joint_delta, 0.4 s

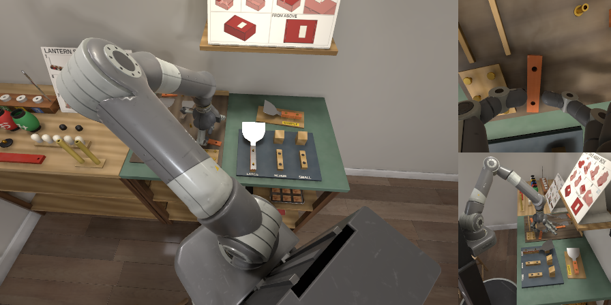R joints -24 45 -58 116 37 57 -21, 503 -186 43, 0 -1 -100, 52 -85 1, 20, tips 0 -23 158, 30 122 160, 0 20 160, -30 123 159. Torso joints 733. Base. Head -40 56. Camera -5 111 770, 43 -36 -83, -64 -77 0

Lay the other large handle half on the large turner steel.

R502503505502509491495499t500500499i500503497m500500500r500502498 B500500500
